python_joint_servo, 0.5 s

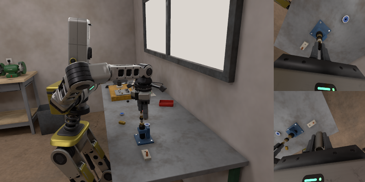R joints 135 39 -125 99 -58 82 -133, 438 -199 288, 0 0 -100, 0 -100 0, 24. L joints 94 23 -83 104 96 -97 -142, 393 39 216, 0 0 -100, 69 72 0, 10. Torso joints 409. Base. Camera 504 -1006 662, -12 95 -30, 99 11 -5
right.servo_j([2.348, 0.680, -2.184, 1.727, -1.007, 1.439, -2.319])
right.gripper.move(0.024)
left.servo_j([1.648, 0.396, -1.456, 1.811, 1.673, -1.691, -2.484])
left.gripper.move(0.010)
torso.move(0.409)
base.move(0.000, 0.000, 0.000)

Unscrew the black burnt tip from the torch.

right.servo_j([2.349, 0.681, -2.183, 1.727, -1.006, 1.441, -2.319])
right.gripper.move(0.000)
left.servo_j([1.679, 0.396, -1.486, 1.810, 1.695, -1.669, -1.518])
left.gripper.move(0.000)
